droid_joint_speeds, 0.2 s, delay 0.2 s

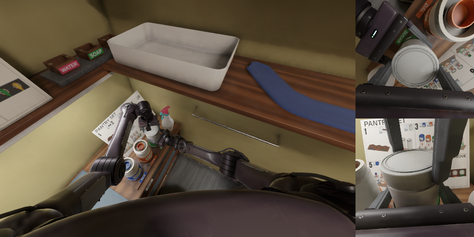R joints 30 5 -71 41 3 26 33, 562 116 916, 54 81 -24, 84 -55 1, 87. L joints 35 -1 -6 55 -70 -87 -101, 566 115 976, 0 0 -100, -4 100 0, 90. Torso joints 947. Base. Head -7 53. Camera 131 -9 1649, 60 -7 -80, -12 -99 0

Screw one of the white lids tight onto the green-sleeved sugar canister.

[0.00, 0.00, 0.00, 0.00, 0.00, 0.00, 0.00, 0.29, 0.02, 0.03, -0.04, -0.02, -0.06, 0.05, -0.43, 0.27, -0.001, 0.000, 0.000, 0.00, 0.00, 0.00]
